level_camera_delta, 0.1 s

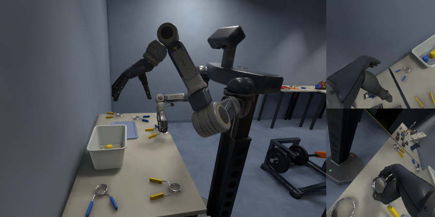R 38 605 1179, 0 100 0, 27 0 -96, 49, tips 16 16 124, 23 78 125, 4 80 125, -13 74 122, -28 75 109. L -98 179 593, 0 100 0, 98 0 20, 96, tips 15 12 123, 21 -106 124, 4 -106 125, -13 -107 122, -28 -104 102. Base. Camera 685, 2 35 94, 100 -6 0

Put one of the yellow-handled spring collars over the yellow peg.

R500473499500500500485t502536489i498478495m501486496r501496499l500500500 L500500500500500500500 B500500500
